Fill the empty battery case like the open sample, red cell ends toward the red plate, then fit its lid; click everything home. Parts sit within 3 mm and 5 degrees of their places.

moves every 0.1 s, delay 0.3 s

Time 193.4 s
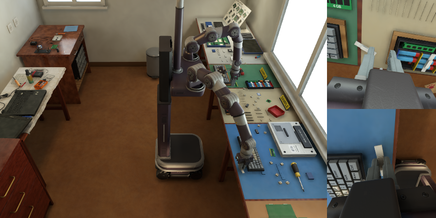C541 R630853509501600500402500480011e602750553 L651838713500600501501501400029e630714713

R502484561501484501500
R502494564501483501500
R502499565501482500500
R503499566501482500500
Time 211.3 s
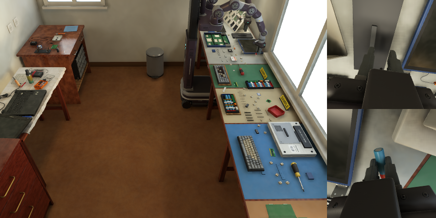C541 R744844861501600500553500415017e701731867 L735838978500600500500500400029e702719975

R435498498500457501500
R439499498500460501500
R452499498499469501500
R468500499499479501500
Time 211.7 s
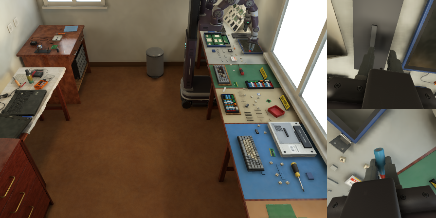C541 R720836860501600500590499455017e692715865 L735838978500600500500500400029e702719975

R484500499500490500500
hold
hold
R499499500
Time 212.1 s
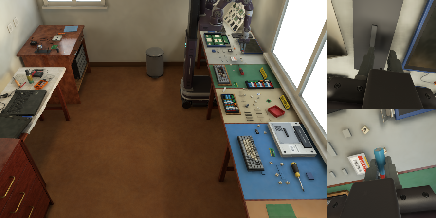C541 R701836860500600500600500500017e686711864 L735838978500600500500500400029e702719975

R499499500500499500500
hold
hold
L497502505
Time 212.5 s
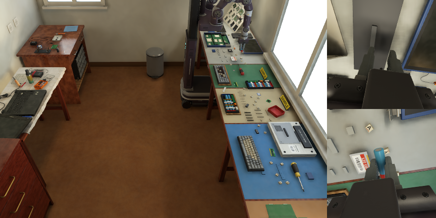C541 R699837860500600500600500502017e686711863 L735838978500600500500500400029e702719975

L494506511
L493511514
R499499501 L493516513
L495520509
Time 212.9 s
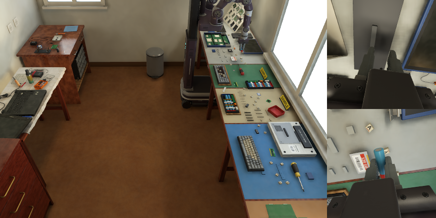C541 R699837860500600500600500503017e686711863 L734838978500600500500500400029e702719976

R499499500 L497522504
L498519501
L499514500
L499507500
